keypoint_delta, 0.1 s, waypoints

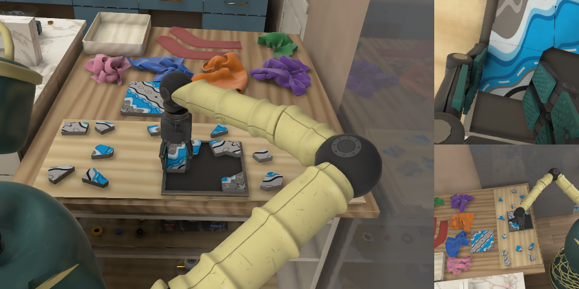R -67 755 911, 0 100 -1, 100 0 2, 51. Base. Camera 1615, 4 60 80, 100 -6 0

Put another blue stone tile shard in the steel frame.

R499501499495500501507499501 B500500500
